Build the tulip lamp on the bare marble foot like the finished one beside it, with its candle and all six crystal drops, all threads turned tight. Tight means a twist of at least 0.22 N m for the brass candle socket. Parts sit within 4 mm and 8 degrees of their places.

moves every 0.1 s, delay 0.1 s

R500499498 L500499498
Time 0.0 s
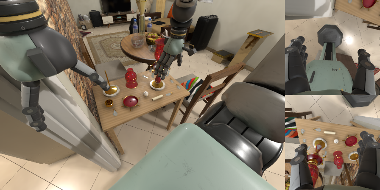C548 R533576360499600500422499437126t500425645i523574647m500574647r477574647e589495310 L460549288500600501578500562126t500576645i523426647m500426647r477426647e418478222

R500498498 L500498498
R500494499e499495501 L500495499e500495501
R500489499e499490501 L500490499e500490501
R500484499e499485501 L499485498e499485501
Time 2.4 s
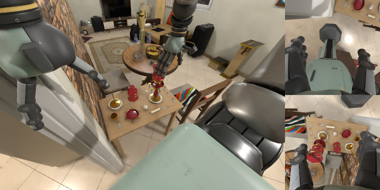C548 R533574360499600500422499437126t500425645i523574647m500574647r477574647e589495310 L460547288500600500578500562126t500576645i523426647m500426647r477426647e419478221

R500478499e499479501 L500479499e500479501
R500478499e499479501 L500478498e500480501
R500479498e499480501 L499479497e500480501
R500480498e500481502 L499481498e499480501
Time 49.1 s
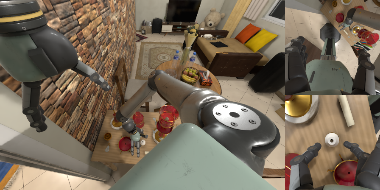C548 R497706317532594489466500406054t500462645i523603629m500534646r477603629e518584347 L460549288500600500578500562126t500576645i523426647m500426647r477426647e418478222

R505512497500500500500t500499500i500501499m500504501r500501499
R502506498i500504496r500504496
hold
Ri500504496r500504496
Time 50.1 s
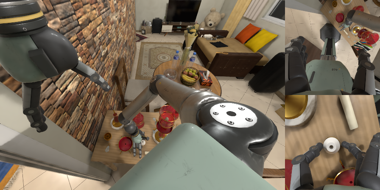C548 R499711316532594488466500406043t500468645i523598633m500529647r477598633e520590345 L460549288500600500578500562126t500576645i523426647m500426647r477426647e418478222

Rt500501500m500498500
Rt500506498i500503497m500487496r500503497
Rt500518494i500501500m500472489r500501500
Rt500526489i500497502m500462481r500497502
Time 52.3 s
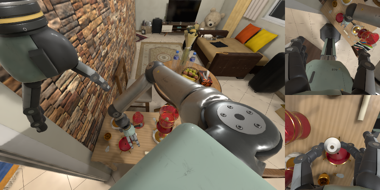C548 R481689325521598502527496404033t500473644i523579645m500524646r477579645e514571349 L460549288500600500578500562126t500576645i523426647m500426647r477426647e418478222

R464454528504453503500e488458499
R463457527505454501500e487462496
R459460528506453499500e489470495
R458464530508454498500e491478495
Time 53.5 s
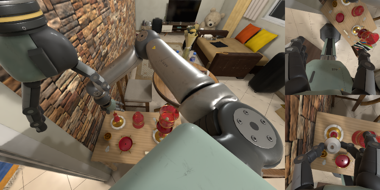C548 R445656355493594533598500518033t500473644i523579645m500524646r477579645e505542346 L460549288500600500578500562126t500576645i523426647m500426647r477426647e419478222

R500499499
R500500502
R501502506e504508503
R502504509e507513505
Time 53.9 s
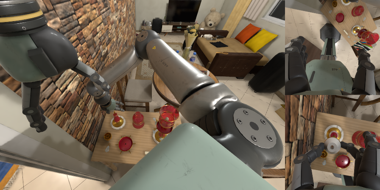C548 R445656356493594533598501518033t500473644i523579645m500524646r477579645e505542347 L460549288500600500578500562126t500576645i523426647m500426647r477426647e419478222

R502506511e508513505
R501506508
R501507503499500500500
R500506499
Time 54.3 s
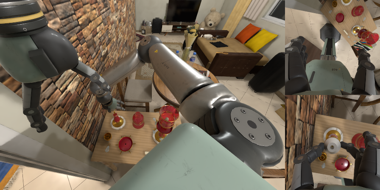C548 R445659360493594533598501518033t500473644i523579645m500524646r477579645e507547348 L460549288500600500578500562126t500576645i523426647m500426647r477426647e418478222

R500505499
R500504499
R500502499
hold
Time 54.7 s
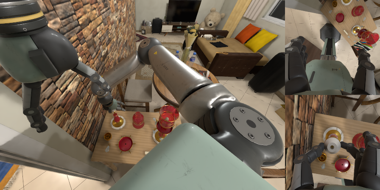C548 R445662360493594532598501518033t500473644i523579645m500524646r477579645e507549348 L460549288500600500578500562126t500576645i523426647m500426647r477426647e418478222

hold
R501505498
R501512498
R500521498
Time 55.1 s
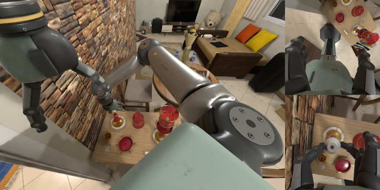C548 R445664360493594532598501518033t500473644i523579645m500524646r477579645e507550348 L460549288500600500578500562126t500576645i523426647m500426647r477426647e418478222

R499526498e495522498
R500523498e501526500
R500517498
R500510498t500517495i500499500m500473490r500499500
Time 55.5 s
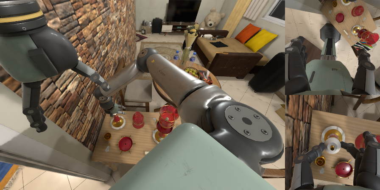C548 R445674360493594533598501518033t500474644i523579645m500525646r477579645e506558348 L460549288500600500578500562126t500576645i523426647m500426647r477426647e418477222

R500504498
hold
hold
Rm500474491
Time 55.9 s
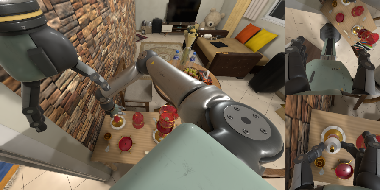C548 R445676360493594533598501518033t500474644i523578645m500525646r477578645e506561348 L460549288500600500578500562126t500576645i523426647m500426647r477426647e418477222

Rt500516495
R500499499
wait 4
R500499499
hold
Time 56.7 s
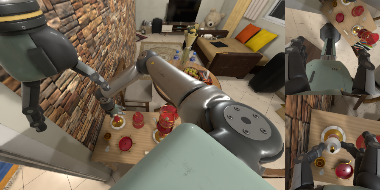C548 R445675360493594533598501518034t500474644i523578645m500525646r477578645e506561348 L460549288500600500578500562126t500576645i523426647m500426647r477426647e419477222

hold
Rt500515495m500475491
Rt500507498m500488497
Rt500499500m500500501
Rm500501500
hold
Rt500499500m500500499
Rt500498500m500501500
Rt500494500i500503499m500505500r500503499
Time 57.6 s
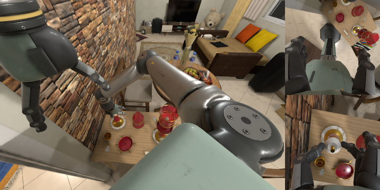C548 R445675360493594533598501518038t500472644i523578645m500528647r477578645e506561348 L460549288500600500578500562126t500576645i523426647m500426647r477426647e419477222

Rt500491501i500513493m500510500r500513493
Rt500488501i500514492m500511500r500514492
Rt500488501i500516490m500511500r500516490
Rt500487500i500512491m500511500r500512491
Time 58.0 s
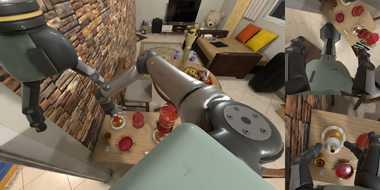C548 R445675360493594533598501518057t500462645i523590639m500537647r477590639e506561348 L460549288500600500578500562126t500576645i523426647m500426647r477426647e419477222

Rt500487500i500510493m500511500r500510493
Rt500487500i500506495m500511500r500506495
Rt500487500m500511500
Rt500488500m500512500
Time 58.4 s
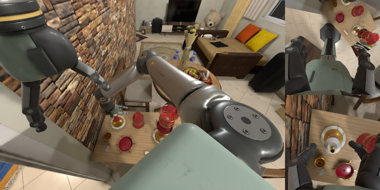C548 R445675360493594533598501518085t500448645i523601630m500550647r477601630e506561348 L460549288500600500578500562126t500576645i523426647m500426647r477426647e419477222

Rt500488499i500501499m500512499r500501499
Rt500487499m500511499
Rt500490500m500511500
Rt500489500m500511500
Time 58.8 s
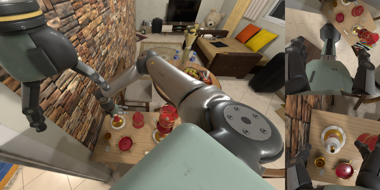C548 R445675360493594533598501518113t500434645i523602629m500565646r477602629e506561348 L460549288500600500578500562126t500576645i523426647m500426647r477426647e419477222

hold
hold
hold
Rt500499500
hold
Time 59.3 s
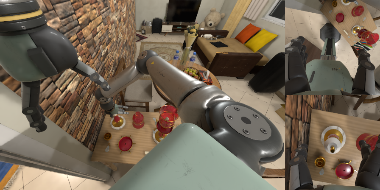C548 R445675360493594533598501518126t500424645i523602629m500574646r477602629e506561348 L460549288500600500578500562126t500576645i523426647m500426647r477426647e419477222

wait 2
R501499497
R502499493
R503498488
R504496482
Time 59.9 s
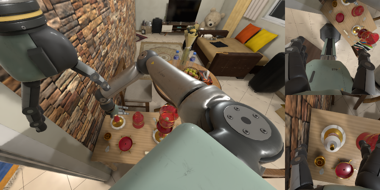C548 R446675358493594533598501518126t500424645i523602629m500574646r477602629e506561348 L460549288500600500578500562126t500576645i523426647m500426647r477426647e419477222

R507497474499498499500
R511501466497495497500
R515507458495492496500
R518513454493489494500
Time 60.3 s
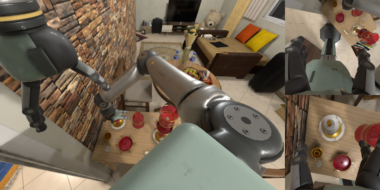C548 R449676346494595529597499523126t500424645i523602629m500574646r477602629e506560348 L460549288500600500578500562126t500576645i523426647m500426647r477426647e419477222

R521520452491487493500
R523525453490485494500
R524530459489486495500
R524534465488487497500
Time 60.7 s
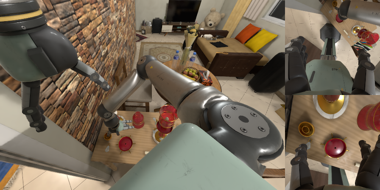C548 R458685326498599516590495543126t500424645i523602629m500574646r477602629e505566347 L460549288500600500578500562126t500576645i523426647m500426647r477426647e419478222

R519532474490490498500e514528500
R514529481492493499500e513527499
R508521489495496499500e507518498
R504512495497498500500
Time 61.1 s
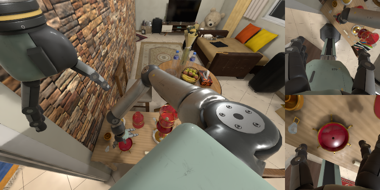C548 R466699315500600502584499555126t500424645i523602629m500574646r477602629e510577346 L460548288500600500578500562126t500576645i523426647m500426647r477426647e418477222

R501505498
hold
R500500499
hold
hold
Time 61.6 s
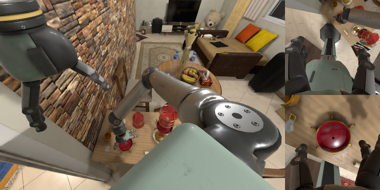C548 R466701315499600500583500556126t500424645i523602629m500574646r477602629e511579346 L460548288500600500578500562126t500576645i523426647m500426647r477426647e419477222

hold
R501504499t500502500m500498500
R502510500t500504500m500496500
R502517500500501500500t500509503i500498502m500485504r500498502
R502522500t500500499i500501500m500499500r500501500
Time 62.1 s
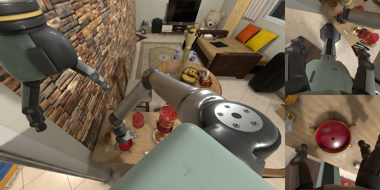C548 R466704315500600500583500556126t500426645i523602629m500572647r477602629e511581346 L460548288500600500578500562126t500576645i523426647m500426647r477426647e419477222

R502518499t500501500m500500499
R501512499t500511503i500498502m500482503r500498502e500512495
Rt500499499i500499500m500502499r500499500e502508497
R501501500t500498498i500501499r500501499
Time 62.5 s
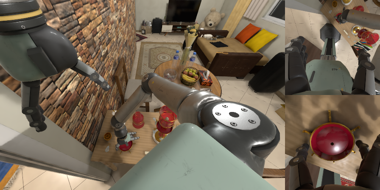C548 R467711315500600500584500555115t500431646i523602630m500563648r477602630e511586343 L460548288500600500578500562126t500576645i523426647m500426647r477426647e419477222

Rm500511497
Rt500498499i500504496m500504499r500504496
Rt500502499i500502498m500500499r500502498
Rt500506500i500502498m500495500r500502498
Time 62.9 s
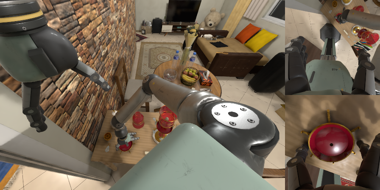C548 R467712315499600500584500555121t500430645i523600631m500569647r477600631e511587343 L460549288500600500578500562126t500576645i523426647m500426647r477426647e418478222

Rt500509500m500492500
R500499499t500510500m500490500
Rt500504500m500490499
Rt500498501m500497501
Rt500512503i500500499m500476502r500500499
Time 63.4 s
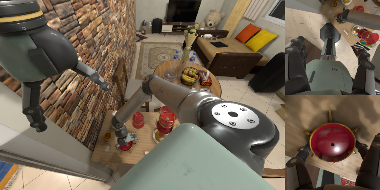C548 R467712315499600500584500555103t500439645i523600631m500559646r477600631e511587343 L460549288500600500578500562126t500576645i523426647m500426647r477426647e418478222

Rt500530502i500497502m500455497r500497502
Rt500540500i500495504m500445491r500495504
Rt500539499i500495504r500495504
Rt500543495i500497502m500446487r500497502
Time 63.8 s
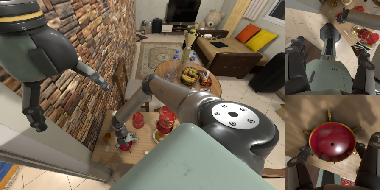C548 R467712315499600500584500555095t500439646i523594636m500552647r477594636e511587343 L460549288500600500578500562126t500576645i523426647m500426647r477426647e418478222

Ri500498502r500498502
Rt500540496i500498501r500498501
hold
hold
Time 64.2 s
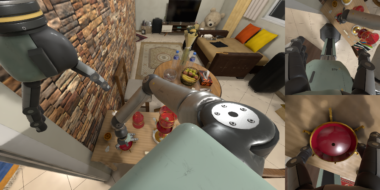C548 R467712315499600500584500555095t500442645i523590639m500555646r477590639e511587343 L460549288500600500578500562126t500576645i523426647m500426647r477426647e418478222

Rt500536497i500502499m500445489r500502499
Rt500535498m500447490
Rt500534498m500448491
Rt500533498m500450491
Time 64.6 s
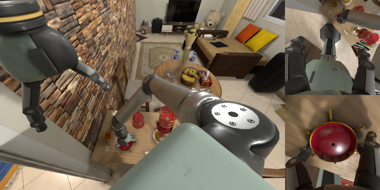C548 R467712315499600500584500555095t500442645i523587641m500555646r477587641e511587343 L460549288500600500578500562126t500576645i523426647m500426647r477426647e418478222

R500496499t500533498m500449491
R500491500t500537498m500445489
R499482502
R497473504t500536498m500448490
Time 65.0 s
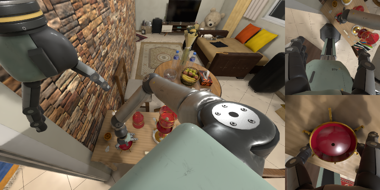C548 R467710315499600500584500555095t500441645i523588640m500554646r477588640e512586344 L460549288500600500578500562126t500576645i523426647m500426647r477426647e418478222

R493461507500501500500t500534498m500449491
R491451511m500450492
R488444515500501500500t500533499m500451492
R487441518501501500500
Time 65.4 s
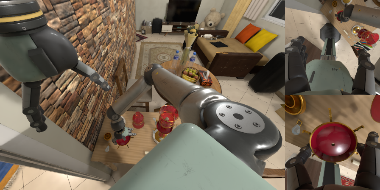C548 R464692319499600500584501554095t500441645i523588640m500554646r477589640e513576348 L460549288500600500578500562126t500576645i523426647m500426647r477426647e418478222

R486441520501501500500t500532499m500453493
R484442524500501500500t500531499
R483451531500502499500
R484462537m500454493
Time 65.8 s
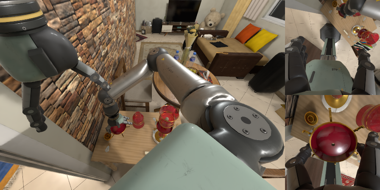C548 R457667329499600500585501553096t500441645i523589640m500554646r477589640e516560352 L460549288500600500578500562126t500576645i523426647m500426647r477426647e418478222

R486476538499501499500e497482499
R488488534499501499500
R492496525
R496501515
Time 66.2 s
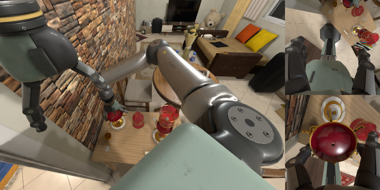C548 R451658345500600500586500551096t500441645i523589640m500555646r477589640e516552351 L460549288500600500578500562126t500576645i523426647m500426647r477426647e418478222

hold
R500499500
hold
hold
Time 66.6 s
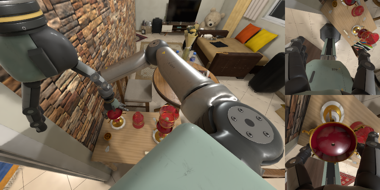C548 R451659348500600500586500551096t500441645i523589640m500555646r477589640e515552351 L460549288500600500578500562126t500576645i523426647m500426647r477426647e418478222

hold
Rt500530500m500455494
R500500498
hold
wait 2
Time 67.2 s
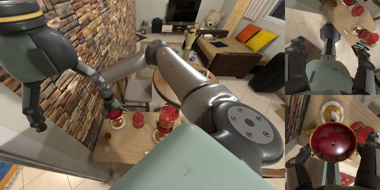C548 R451659348500600500586500551096t500441645i523589640m500554646r477589640e515552351 L460549288500600500578500562126t500576645i523426647m500426647r477426647e418478222

R498499503
R495500509500501501500
R492501516499501502500
R490501520499501502500
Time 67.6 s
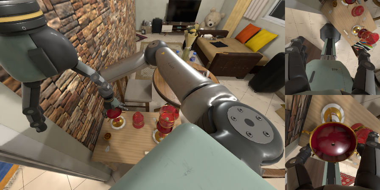C548 R449659351499600500586501551096t500441645i523589640m500554646r477589640e514553351 L460549288500600500578500562126t500576645i523426647m500426647r477426647e418478222

R490502519499501502500
R492503515
R496504508500500501500
R498503502
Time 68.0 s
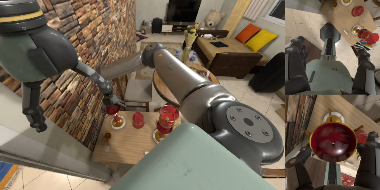C548 R445661359497600498587504550096t500441645i523589640m500554646r477589640e512554350 L460549288500600500578500562126t500576645i523426647m500426647r477426647e419478222

R500501499
hold
hold
R500499499
hold
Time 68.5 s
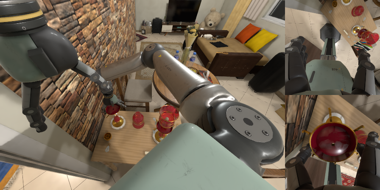C548 R445662360496600498587504550096t500441645i523589640m500554646r477589640e512555350 L460549288500600500578500562126t500576645i523426647m500426647r477426647e418478222

R500501499
R500504498
R501505498
R501504499
R500504499
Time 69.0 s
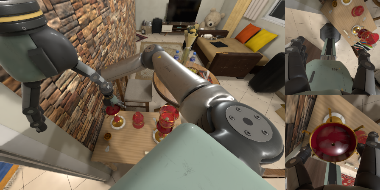C548 R445664359496600498586504550096t500441645i523589640m500554646r477589640e511556350 L460549288500600500578500562126t500576645i523426647m500426647r477426647e419478222

R500504499
R501504499
R501505498m500454493
R500505498
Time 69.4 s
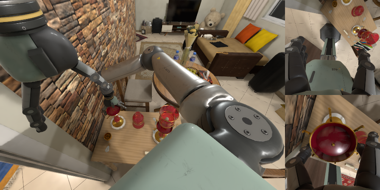C548 R445666360496600498587504550095t500441645i523589640m500554646r477589640e511558350 L460549288500600500578500562126t500576645i523426647m500426647r477426647e418478222

R500504499
R500504499
R500504498
R500503498m500455494
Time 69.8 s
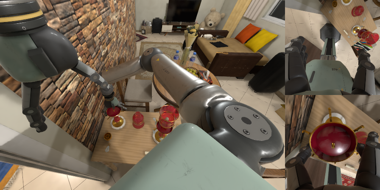C548 R445669360496600498587504550095t500441645i523589640m500554646r477589640e510559349 L460549288500600500578500562126t500576645i523426647m500426647r477426647e419478222

R500498499
hold
R500499499
hold
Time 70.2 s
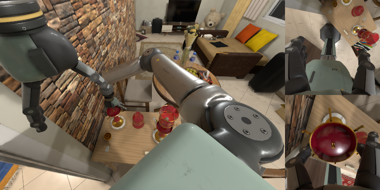C548 R445669360496600498587504550095t500441645i523589640m500554646r477589640e510559350 L460549288500600500578500562126t500576645i523426647m500426647r477426647e418478222

hold
hold
Rt500526500i500499500m500460496r500499500
Rt500510503i500496502m500479502r500496502
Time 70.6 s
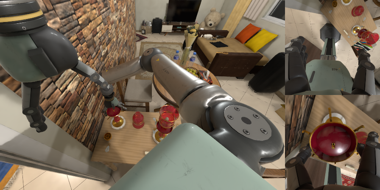C548 R445669360496600498587504550095t500441645i523589640m500554646r477589640e510559349 L460549288500600500578500562126t500576645i523426647m500426647r477426647e418478222

Rt500496503i500496502m500499504r500496502
Rt500488501i500495502m500514501r500495502
Rt500488500i500493502m500515500r500493502
Rt500492499i500494501r500494501
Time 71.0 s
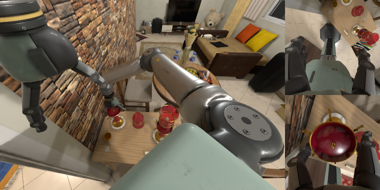C548 R445668360496600498587504550106t500436647i523579646m500559649r477579646e510559350 L460549288500600500578500562126t500576645i523426647m500426647r477426647e418478222

Ri500495501m500508498r500495501
Rt500496499i500501498r500501498
Rt500496499
R500497498t500503499i500500498m500497499r500500498
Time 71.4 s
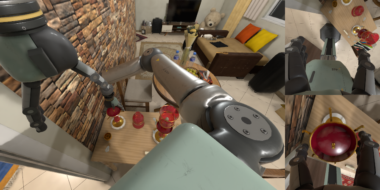C548 R445669360496600498587504550126t500427646i523571649m500572647r477571649e510559349 L460549288500600500578500562126t500576645i523426647m500426647r477426647e419478222

R500494498t500508500i500495499m500493500r500495499
R501488498t500511500i500491499m500491500r500491499
R503482496t500510500i500490500m500490500r500490500
R507479489t500508500i500490500m500490500r500490500
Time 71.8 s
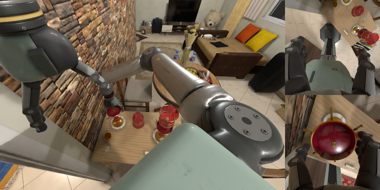C548 R445666359496600498586504550115t500433645i523566647m500566647r477567647e511558350 L460549288500600500578500562126t500576645i523426647m500426647r477426647e419478222

R513480479501499500500t500506500i500490500m500489500r500490500
R518485467t500506500i500489500m500490500r500489500
R521494455501501499500t500506500i500496500m500496500r500496500
R517506449502503499500t500507499i500496500m500496500r500496500
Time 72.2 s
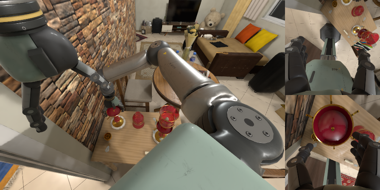C548 R450659351496600499586504551094t500442646i523554647m500553647r477554647e518553352 L460549288500600500578500562126t500576645i523426647m500426647r477426647e418478222

R509516447502503500500t500499500i500499500m500498500r500499500
R497526450502501500500t500510501i500491500m500491500r500491500
R485534458501498499500t500499500i500498500m500499500r500498500
R475540469500495498500t500502499
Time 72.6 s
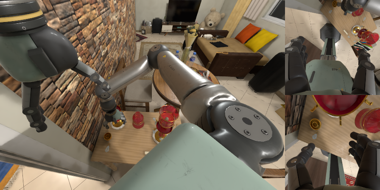C548 R453665329497600502588502548085t500446646i523549647m500548647r477549647e514558351 L460549288500600500578500562126t500576645i523426647m500426647r477426647e418478222

R467543480499493498500t500501499
R463542492499492499500
R464539503498491499500
R470532510499491500500
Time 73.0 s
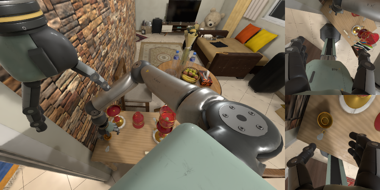C548 R441684321500600501583500556082t500449645i523549647m500549647r477549647e497571342 L460549288500600500578500562126t500576645i523426647m500426647r477426647e419478222

R479524512500494500500
R487516510500497500500
R495511506
R499505503
